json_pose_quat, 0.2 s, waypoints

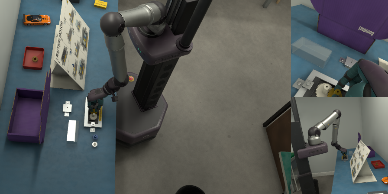R 435 221 52, 13 28 -95, 91 -41 0, 1, tips 15 35 124, 16 56 125, 7 45 63, -10 42 56, -22 42 51. Base. Camera 860 940 1730, -37 -36 -86, -88 43 20
{"arm": {"position": [0.435, 0.221, 0.052], "rotation": [0.084, -0.830, -0.535, -0.131], "gripper": 0.001, "thumb": [0.015, 0.035, 0.124], "index": [0.016, 0.056, 0.125], "middle": [0.007, 0.045, 0.063], "ring": [-0.010, 0.042, 0.056], "little": [-0.022, 0.042, 0.051]}, "base": [0.000, 0.000, 0.000]}

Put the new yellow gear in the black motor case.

{"arm": {"position": [0.434, 0.219, 0.051], "gripper": 0.000, "thumb": [0.016, 0.034, 0.124], "index": [0.016, 0.057, 0.126], "ring": [-0.011, 0.042, 0.056], "little": [-0.021, 0.042, 0.051]}}
